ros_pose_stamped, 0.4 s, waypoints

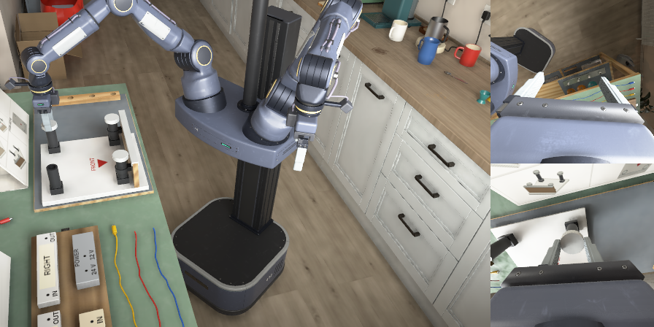R 548 -395 982, 0 0 -100, -64 -77 0, 46. L 356 416 1196, 0 0 -100, 87 50 0, 110. Base. Camera 1200 805 1879, -65 -42 -63, -60 79 9
right_pose: {position: {x: 0.5476, y: -0.3949, z: 0.9818}, orientation: {x: 0.940, y: -0.342, z: -0.002, w: 0.000}}
right_gripper: {position: 0.0457}
left_pose: {position: {x: 0.3556, y: 0.4163, z: 1.1960}, orientation: {x: 0.501, y: 0.866, z: -0.001, w: 0.001}}
left_gripper: {position: 0.1100}
base: {forward: 0.0000, left: 0.0000, turn_left: 0.000}

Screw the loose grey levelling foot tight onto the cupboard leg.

right_pose: {position: {x: 0.5471, y: -0.3958, z: 0.9818}, orientation: {x: 0.688, y: -0.725, z: -0.003, w: 0.000}}
right_gripper: {position: 0.0401}
left_pose: {position: {x: 0.3555, y: 0.4164, z: 1.1960}, orientation: {x: 0.503, y: 0.864, z: 0.000, w: 0.001}}
base: {forward: -0.0001, left: 0.0000, turn_left: 0.000}
